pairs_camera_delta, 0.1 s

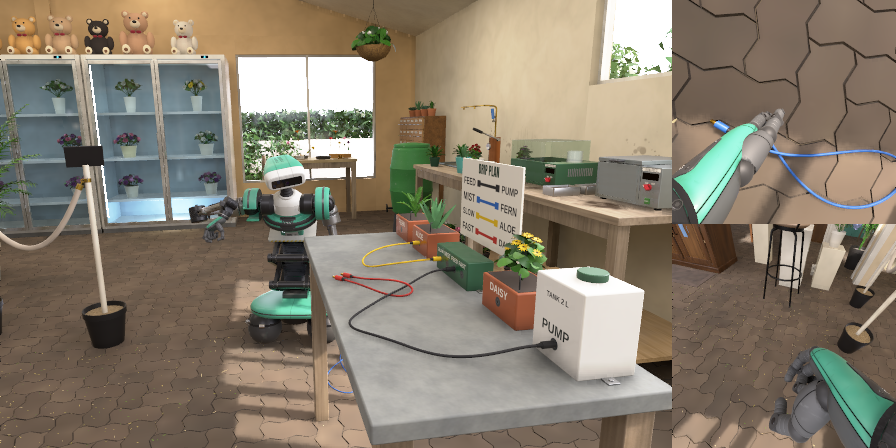R -610 95 2361, 20 95 -24, -98 20 0, 13, tips 17 27 107, 17 67 108, 6 43 75, -10 40 66, -21 39 60. L 28 707 2640, -26 74 -62, -51 -66 -56, 26, tips 56 -104 74, 27 -143 96, 5 -147 109, -18 -145 98, -40 -123 85. Base. Camera 1324, -2 -98 -21

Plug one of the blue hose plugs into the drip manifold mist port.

R: position x=+0 y=+1 z=+0 rotation rx=+0.1 ry=+0.0 rz=+0.0 grip=+1 thumb thumb_x=+0 thumb_y=+0 thumb_z=+0 index index_x=+0 index_y=+0 index_z=+0 middle middle_x=-1 middle_y=+1 middle_z=+0 ring ring_x=+0 ring_y=+0 ring_z=+1 little little_x=+0 little_y=+0 little_z=+0 | L: position x=+4 y=-2 z=-2 rotation rx=+0.6 ry=-0.1 rz=-1.1 grip=+3 thumb thumb_x=-1 thumb_y=+0 thumb_z=+1 index index_x=+1 index_y=+0 index_z=+0 middle middle_x=-1 middle_y=-9 middle_z=-10 ring ring_x=+0 ring_y=-2 ring_z=-3 little little_x=+0 little_y=+0 little_z=+0 | base forward=+0 left=+0 turn_left=+0.0
